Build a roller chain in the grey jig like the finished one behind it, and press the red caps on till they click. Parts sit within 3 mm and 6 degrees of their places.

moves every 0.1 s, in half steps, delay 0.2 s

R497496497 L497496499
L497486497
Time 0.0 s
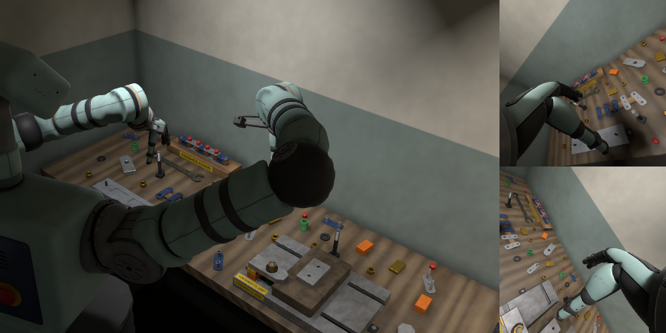C533 R523652493500600500529500596080t513490603i518589604m503590605e523599397 L449676531500600500471500404081t513510603i518411604m503410605e372658519

L497470497
L497452499
L497438499
L497442497
L497454497
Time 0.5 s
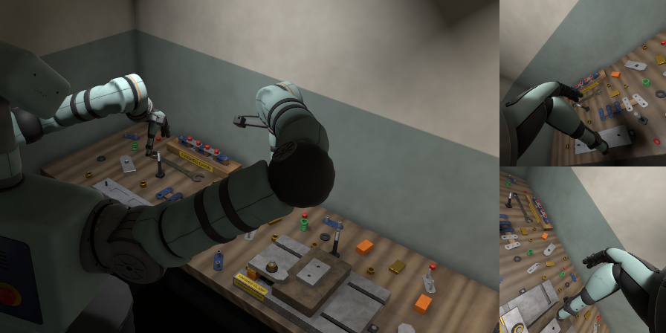C533 R523652493500600500529500596080t513490603i518589604m503590605e523599397 L449666531500600500471500404081t513510603i518411604m503410605e373650520

L497470497
L497486497
L497494499
hold
hold
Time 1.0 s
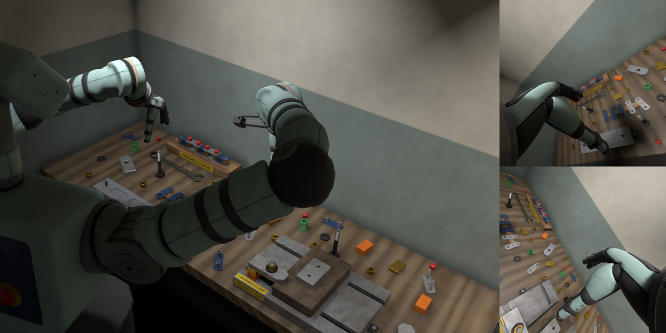C533 R523652493500600500529500596080t513490603i518589604m503590605e523599397 L449660531500600500471500404081t513510603i518411604m503410605e373645520

hold
hold
L494496496
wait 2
L497496497
hold
B501500499
B509497489
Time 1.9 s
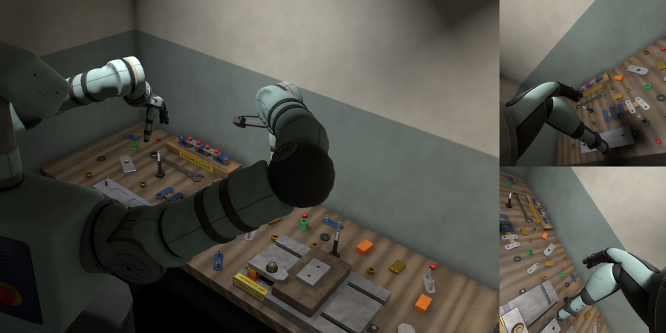C533 R523652493500600500529500596080t513490603i518589604m503590605e523599397 L448660531500600500471500404081t513510603i518411604m503410605e373644521

B523493472
B535489457
B539488452
B535489458
B523493472
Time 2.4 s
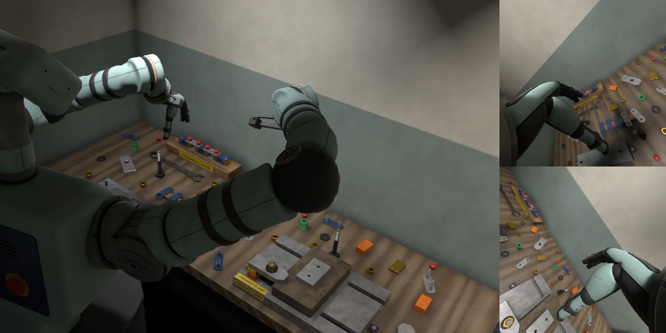C533 R538652489500600500540500592080t513490603i518589604m503590605e528599395 L469659536500600500460500408081t513510603i518411604m503410605e394644535

hold
hold
hold
hold
hold
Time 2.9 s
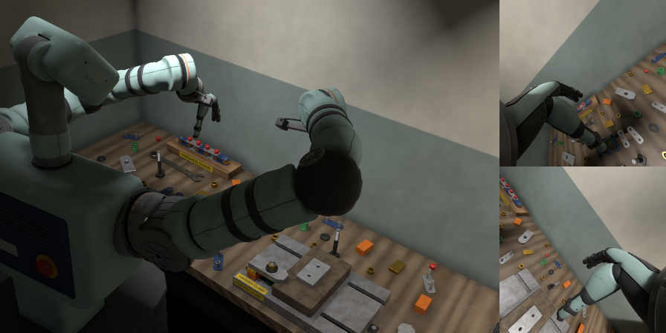C533 R545652487500600500545500589080t513490603i518589604m503590605e530599393 L478659537500600500455500411081t513510603i518411604m503410605e402643541

hold
hold
hold
hold
hold
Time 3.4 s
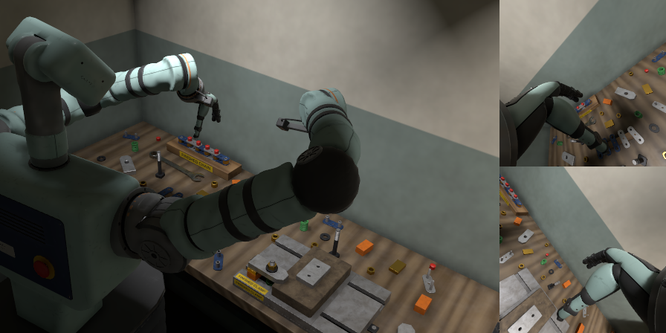C533 R547653489499600499545501589080t513490603i518589604m503590605e530599394 L479660539499600500455499411081t513510603i518411604m503410605e403644540

R497498497 L496500500
R501512502e502512505 L501512502e493482508
R502526504e502526505 L502524504e485468516
R501534502498500501500e504540505 L499534503e485478516
R497542499e506546504 L497542499498500501500e489490514
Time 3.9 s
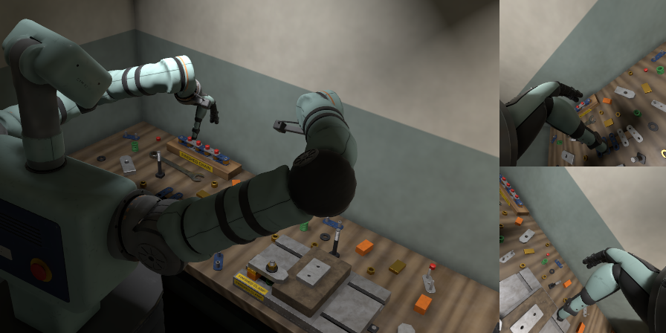C533 R546656488500600500545500589080t513490603i518589604m503590605e530601394 L478663538500600500455500411081t513510603i518411604m503410605e400641542

R495548498e506548504 L496548500e492500512
R495542498e503544503 L496542500e496508511
R497536499e500540504 L497534499e500512509
R497534499e497536503 L497534499e502514510
R497536499e495534504 L497536499e500516511
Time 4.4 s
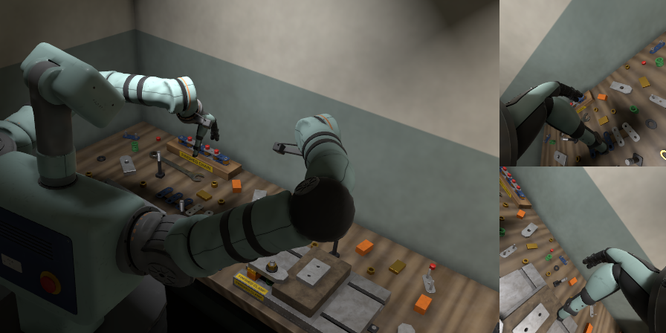C533 R546668488499600499545501589080t513490603i518589604m503590605e531611394 L478675539499600499455499411081t513510603i518411604m503410605e399640545

R497536497e494534505 L497536497e502516510
R497538497e494534505 L497538499e502518510
R497536497e494534505 L497536499e501518508
R497530497e492532506 L497532499e503516507
R497532497e492532506 L495532498e503514507
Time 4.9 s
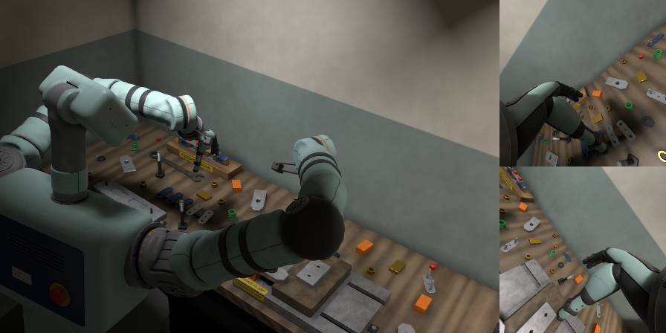C533 R546680489499600499545501589080t513490603i518589604m503590605e528623395 L479688539499600499455499411081t513510603i518411604m503410605e399645548

R497532497e492534506 L495532498e502512505
R497528497e488536503 L497528497e503506503
R496520495e485540500 L496520495e503504501
R496508495502500499500e490528498 L496506495502500499500e500492496
R496496495 L497494497e499484492
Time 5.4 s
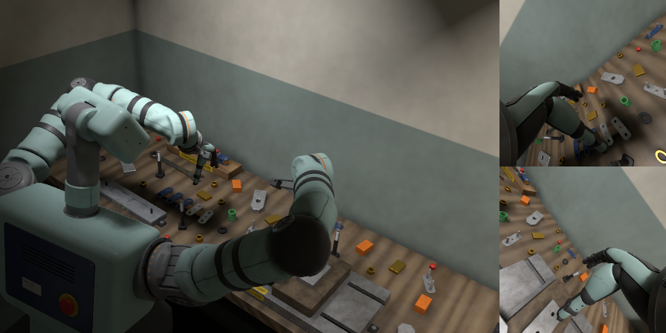C533 R546689488499600499545501589080t513490603i518589604m503590605e525630396 L478696538499600499455499411081t513510603i518411604m503410605e399647549

hold
hold
hold
hold
R500500500
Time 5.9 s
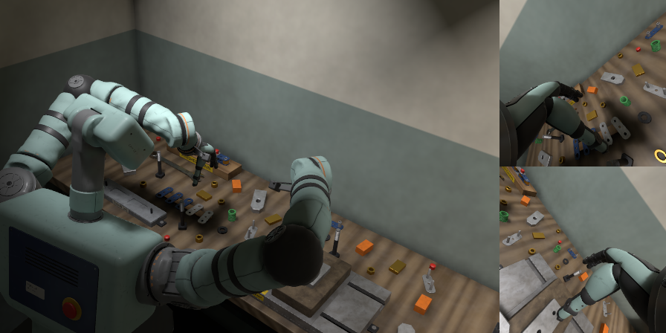C533 R545689487500600500545500589080t513490603i518589604m503590605e523633394 L478696538500600500455500411081t513510603i518411604m503410605e399645548

R510494498501508502500e514506502
R530486493501520506500e527520501
R554482489500532511500e543538502
R576484488499546513500e556556507
R592484489498558514500e566566519
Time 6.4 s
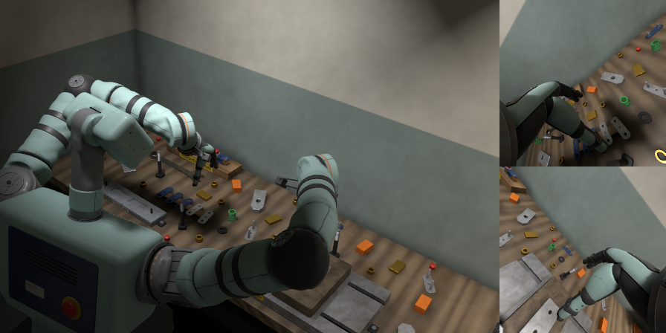C533 R552687487495600501557502582080t513490603i518589604m503590605e528638394 L478696538500600500455500411081t513510603i518411604m503410605e399645548

R600488492498566514500e571570536
R601492496494572511500e570570554
R597494500491574504500
R587492509488572497500e554552585
R573486515489566490500
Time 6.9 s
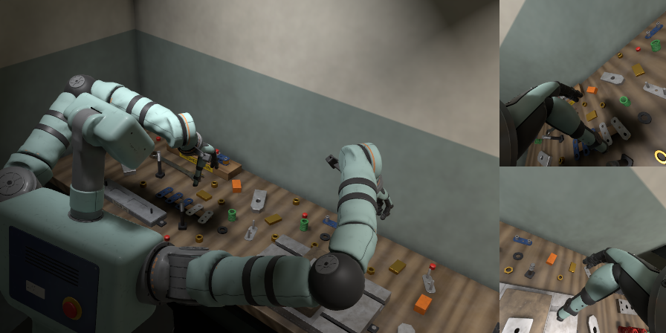C533 R580684485484599505593514533080t513490603i518589604m503590605e545655404 L478697538500600500455500411081t513510603i518411604m503410605e399645548

R556474521488556483500
R541472517489546481500
R526470514494534481500
R515476509496522486500
R503486503499510492500
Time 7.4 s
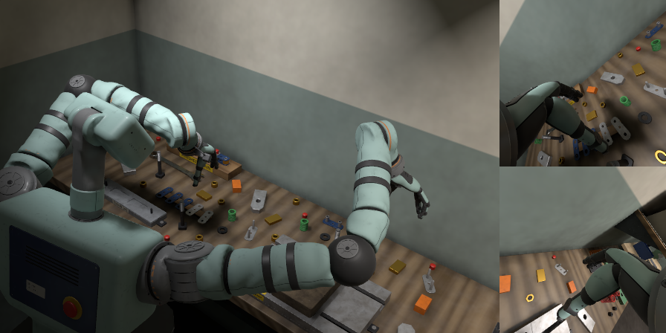C533 R595680489495600501599505486080t513490603i518589604m503590605e552661422 L478697538499600500455500411081t513510603i518411604m503410605e399645548

hold
hold
hold
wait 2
R496494500
R495494498
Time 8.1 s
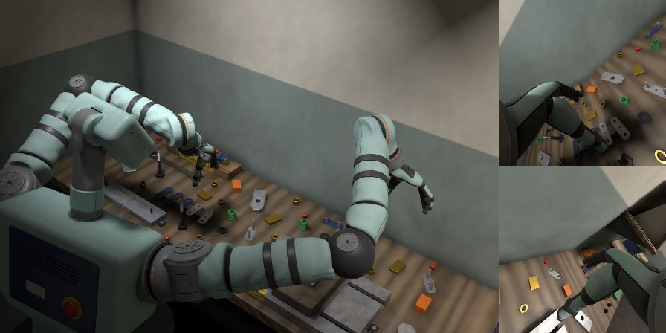C533 R596678490500600500598500479080t513490603i518589604m503590605e553661427 L478697538499600500455500411081t513510603i518411604m503410605e399645548

R495494498
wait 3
Rm500499500
Ri498500500m500487500
Ri497500500m500460488
Ri496500500m501453471
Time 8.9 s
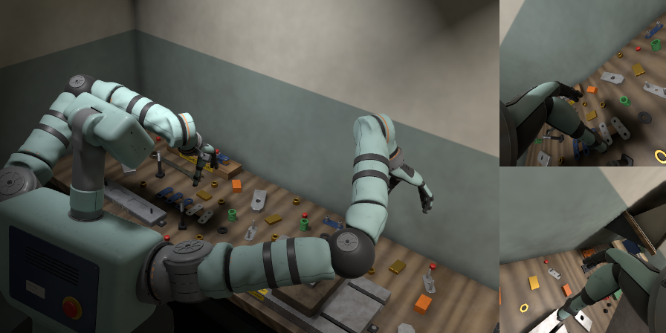C533 R596677490500600500598500479080t513490603i517589604m503587605e553661427 L478697538499600500455500411081t513510603i518411604m503410605e399645548

Ri497500500m502462460
Ri498500500m502482467
hold
Rm500499494
hold
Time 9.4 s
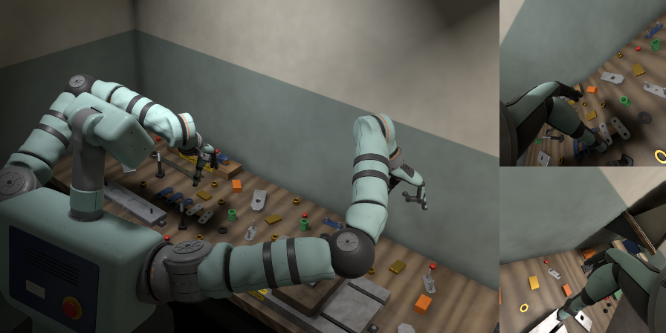C533 R596677490500600500598500479060t513489603i513589604m505537564e553661427 L478697538499600500455500411081t513510603i518411604m503410605e399645548

R511500495t500505501i500495501 L493490508499504498500
R537504490500498500500t500509500i499490498 L487476524499512498500
R566512485500496500500t500512496i500489496 L477474546500526500500
R592520480500494500500t500513489i500488489e505514520 L466484570500542500500
R592546480499492498500t500512487i500489488 L460492586500554500500
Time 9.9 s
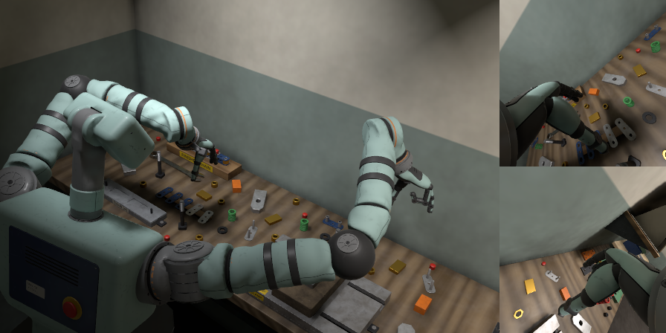C533 R602679488500600500598501480050t513496604i513581604m505537563e553662427 L477693542500600500449500414081t513510603i518411604m503410605e396646549

R570582484498492496500t500510490i500490491 L458496587499558498500
R543608489501492497500t500504498i500501500 L461498584501558497500
R524620491501490497500t500503499i500499500m500500499 L462498581502558499500
R514620492501490497500t500502499i501496499m501500500 L462498581502556499500
R506614493500494500500i500497497 L463498583502550499500
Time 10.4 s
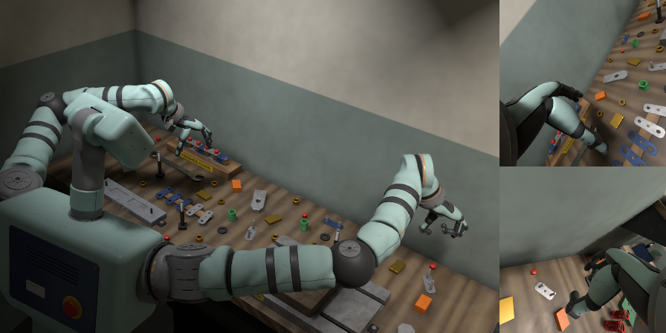C533 R622704484500600499599500489030t513511593i513569594m505537563e555670426 L466692568500600499410500456081t513510603i518411604m503410605e372666559

R499592498500496500500t500502499i500498499 L468502570502538499500
R497562499t500501499i500499499 L476506548502524499500
R497534497t500503499i501496499m499500499 L486506526503512501500
Rt500501500i500498500m499500500 L493502508
Ri500499500
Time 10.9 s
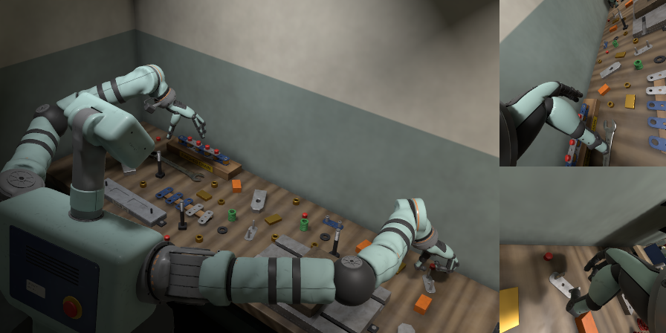C533 R624726484500600499600500492025t513513591i513565591m506537563e555676424 L459694584501600499401501484081t513510603i518411604m503410605e370673560

R497496499t500503500i500497500m500500499 L497496497500500500500
Rt500499500i500499500m501500500
Rt500502499i500497499m500500499
Rt501500500i500502500m500500501 L497498499
hold
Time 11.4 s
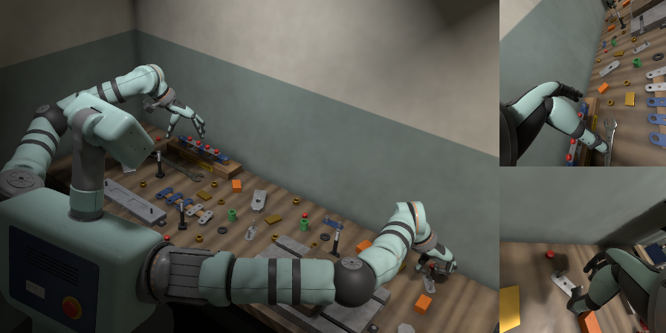C533 R624727484500600499600500492021t513515590i514561591m506537562e555677424 L459694584500600500401500486081t513510603i518411604m503410605e370674560

R497494499
R497494499
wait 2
R496516502500498500500
R498536505t500502500i500498501
R500540504502498499500i500498500m500500499
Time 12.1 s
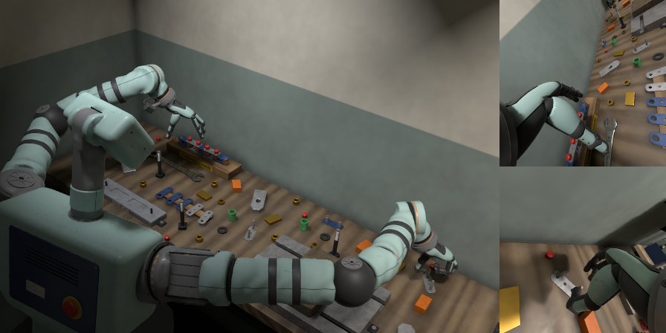C533 R623729484500600499600500493021t514516591i514563591m505537563e555677425 L459694584500600500401500486081t513510603i518411604m503410605e370674560

R497534503i500498500m500500499
R496524500t500502500
R497514497500500500500t500504499i501497499m500500498
R497506497t499500500i500500501m500500501
Rt500499500i500500501m500500501
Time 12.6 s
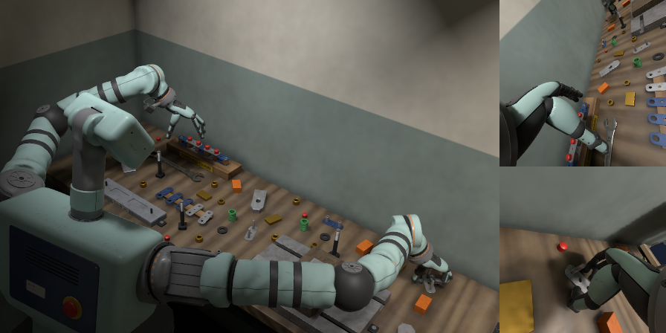C533 R624738485500600500600500494018t514519590i514561591m505537562e556681426 L459694584500600500401500486081t513510603i518411604m503410605e370674560

hold
Rt500498500i499501501
Rt500498501
R497500499t500498501i499502502
R497496499t500501501i500499502
Rt500504500i500496501
Ri501495500
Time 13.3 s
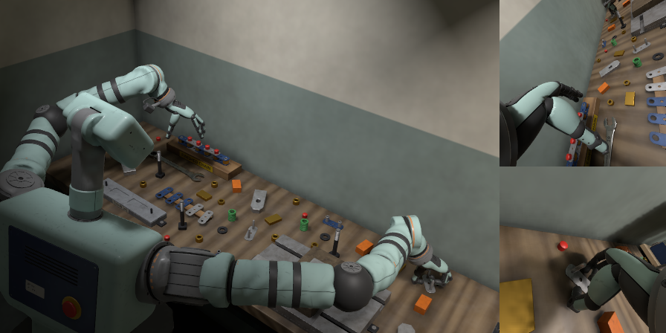C533 R624737485500600500600500494018t514518591i514560591m505537562e556681426 L459694584500600500401500486081t513510603i518411604m503410605e370674560

Rt501504500i501495500
Rt501503500i501495500
Ri500495500
Rt500498500i499500500
Rt500501499i500498499m500500499
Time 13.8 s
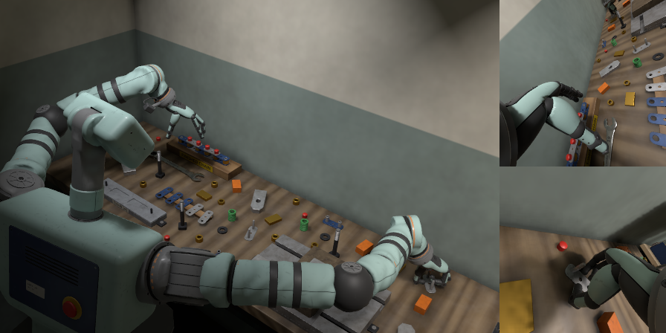C533 R624737485500600500600500494011t514522591i515555591m505537562e556681426 L459694584500600500401500486081t513510603i518411604m503410605e370674560

Rt500502498i501498498m500500497
Rt500504499i501496499
Rm500500497
Rm500500497
hold
